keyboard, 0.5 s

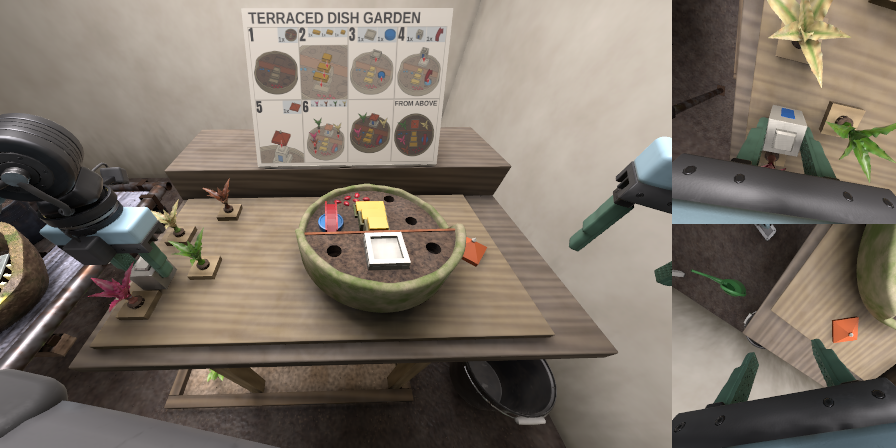R 336 214 156, 2 100 1, -79 1 61, 68. L -316 327 209, 0 100 -1, 100 0 3, 39. Base. Head 9 46. Camera 378, 0 72 69, 100 0 0

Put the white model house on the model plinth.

R> d23 f16 s10 e3 L> x8
